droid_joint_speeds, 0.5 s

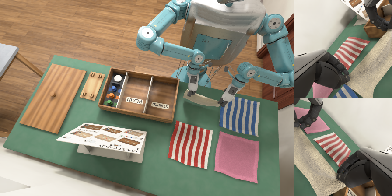R joints 105 26 -106 126 48 -80 100, 442 -45 157, 3 0 -100, 99 14 3, 0, tips 16 45 122, 21 58 125, 5 55 124. L joints 62 43 -59 132 38 -92 60, 449 137 158, 2 0 -100, -98 21 -2, 0, tips 17 -45 123, 21 -59 125, 4 -54 123. Torso joints 292. Base. Camera 894 -136 1063, -34 -15 -93, -31 95 -4

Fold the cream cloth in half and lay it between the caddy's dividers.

[0.01, -0.33, 0.17, -0.08, 0.23, -0.44, 0.43, 1.00, 0.000, 0.000, 0.000, 0.000, 0.000, 0.000, 0.000, 0.000, 0.000, 0.05, 0.24, 0.15, -0.12, 0.41, 0.37, -0.54, 1.00, 0.000, 0.000, 0.000, 0.000, 0.000, 0.000, 0.000, 0.000, 0.000, 0.000, 0.000, 0.000, 0.000]
